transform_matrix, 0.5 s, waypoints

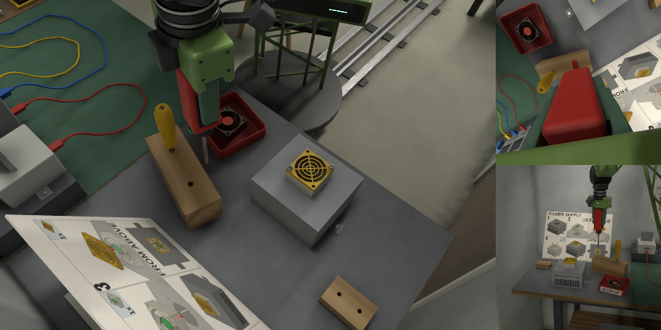R 861 -14 1081, 0 0 -100, 71 70 0, 41. Camera 1173 131 1472, -52 -13 -85, -26 96 1
matrix: -0.705 0.710 0.001 0.861 0.710 0.705 0.000 -0.014 -0.001 0.001 -1.000 1.081; gripper: 0.041

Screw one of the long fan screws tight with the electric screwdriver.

matrix: -0.704 0.710 -0.009 0.831 0.710 0.704 0.014 0.096 0.016 0.004 -1.000 1.100; gripper: 0.032
